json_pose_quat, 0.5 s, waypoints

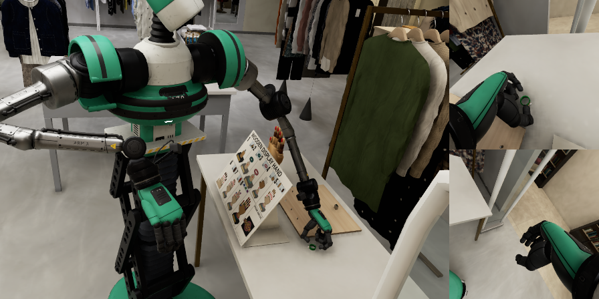R 392 -187 345, -1 0 -100, 99 17 -1, 28, tips 15 25 124, 21 69 125, 4 68 125, -12 69 122, -28 71 109. L 390 427 11, 13 -39 -91, -95 -30 -1, 22, tips 16 -21 107, 17 -72 108, 6 -43 74, -10 -40 66, -21 -39 60. Base. Camera 942 -509 937, -67 56 -48, 60 80 10
{"right": {"position": [0.392, -0.187, 0.345], "rotation": [0.004, -0.646, -0.764, 0.001], "gripper": 0.028, "thumb": [0.015, 0.025, 0.124], "index": [0.021, 0.069, 0.125], "middle": [0.004, 0.068, 0.125], "ring": [-0.012, 0.069, 0.122], "little": [-0.028, 0.071, 0.109]}, "left": {"position": [0.390, 0.427, 0.011], "rotation": [0.123, 0.788, -0.578, 0.172], "gripper": 0.022, "thumb": [0.016, -0.021, 0.107], "index": [0.017, -0.072, 0.108], "middle": [0.006, -0.043, 0.074], "ring": [-0.010, -0.040, 0.066], "little": [-0.021, -0.039, 0.060]}, "base": [0.000, 0.000, 0.000]}

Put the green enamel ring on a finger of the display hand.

{"left": {"position": [0.392, 0.426, -0.009], "rotation": [0.122, 0.787, -0.579, 0.171], "index": [0.016, -0.072, 0.108], "middle": [0.007, -0.043, 0.074], "ring": [-0.010, -0.039, 0.066], "little": [-0.021, -0.039, 0.059]}, "base": [0.000, 0.000, -0.001]}
